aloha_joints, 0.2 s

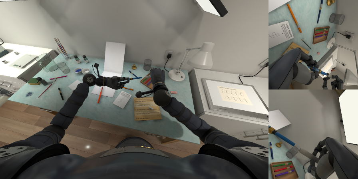R joints 19 27 -46 132 -29 -78 45, 516 -122 276, 64 -14 -76, 77 10 63, 3, tips 18 34 106, 18 58 108, 7 45 63, -10 42 56, -22 42 51. L joints 19 30 -23 103 85 -63 106, 510 46 252, 3 -98 17, -34 15 93, 5, tips 15 -33 124, 24 -53 126, 6 -54 125, -10 -40 61, -20 -36 57. Torso joints 750. Base. Head 0 55. Camera 122 -1 700, 57 0 -82, 0 -100 0
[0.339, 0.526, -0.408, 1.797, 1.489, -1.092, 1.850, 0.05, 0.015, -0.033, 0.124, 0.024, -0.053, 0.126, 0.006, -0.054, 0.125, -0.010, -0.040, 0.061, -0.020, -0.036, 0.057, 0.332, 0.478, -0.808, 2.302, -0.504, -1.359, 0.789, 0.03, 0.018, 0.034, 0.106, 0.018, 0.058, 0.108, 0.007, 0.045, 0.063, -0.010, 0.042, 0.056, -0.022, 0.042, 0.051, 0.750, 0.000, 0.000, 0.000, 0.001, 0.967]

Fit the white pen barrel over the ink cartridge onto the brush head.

[0.340, 0.525, -0.410, 1.799, 1.486, -1.091, 1.853, 0.00, 0.016, -0.048, 0.119, 0.022, -0.045, 0.122, 0.005, -0.046, 0.121, -0.010, -0.040, 0.061, -0.019, -0.036, 0.057, 0.338, 0.454, -0.828, 2.290, -0.532, -1.360, 0.790, 0.00, 0.018, 0.039, 0.104, 0.019, 0.052, 0.105, 0.007, 0.045, 0.063, -0.010, 0.042, 0.057, -0.022, 0.042, 0.051, 0.750, 0.000, 0.000, 0.000, 0.001, 0.967]
